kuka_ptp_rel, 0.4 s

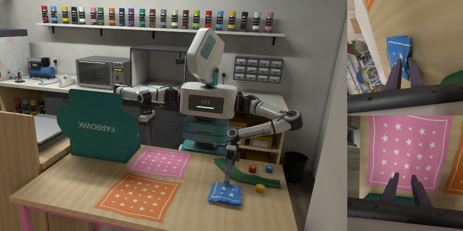R joints 106 71 -94 125 -75 90 -36, 354 -264 111, 0 13 -99, 100 1 0, 34. L joints 94 48 -120 133 -163 76 16, 506 182 36, 80 0 -60, -60 1 -80, 18. Torso joints 318. Base. Camera 1704 224 747, -92 -24 -32, -27 96 4

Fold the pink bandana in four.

L: PTP_REL {A1 3.02, A2 0.61, A3 2.81, A4 4.85, A5 8.12, A6 3.35, A7 -1.57}
L: GRIP(23.8)
